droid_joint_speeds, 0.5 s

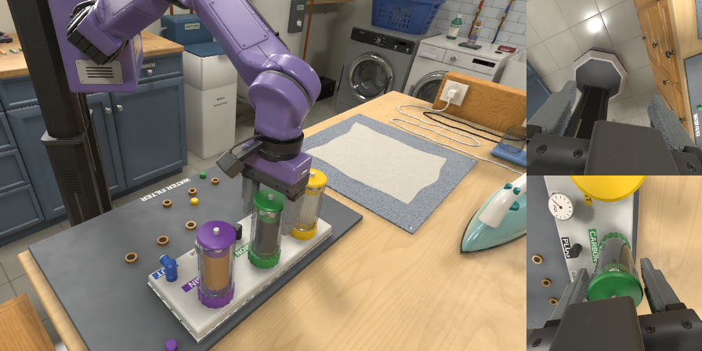R joints 134 32 -56 64 48 -81 -87, 375 -715 147, 0 1 -100, 66 -75 0, 66. L joints 126 5 77 87 95 101 -136, 417 -75 247, 0 0 -100, 0 -100 0, 94. Torso joints 752. Base. Camera 244 -1114 509, 23 79 -56, 97 -22 8

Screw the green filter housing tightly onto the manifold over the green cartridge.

[0.06, 0.03, 0.05, 0.01, -0.12, 0.03, -0.43, 0.48, 0.00, 0.00, 0.00, 0.00, 0.00, 0.00, 0.00, 0.00, 0.000, 0.000, 0.000, 0.000]
